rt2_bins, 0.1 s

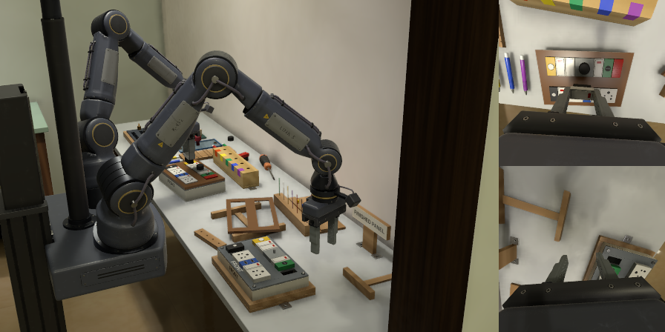R 489 -384 871, 0 0 -100, -93 -36 0, 54. L 393 358 880, 0 0 -100, 6 -100 0, 43. Base. Camera -180 -1501 1576, 37 86 -36, 92 -40 -2

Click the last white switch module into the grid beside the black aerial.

0 128 128 128 128 128 128 130 126 106 127 130 128 140 177 128 128 128
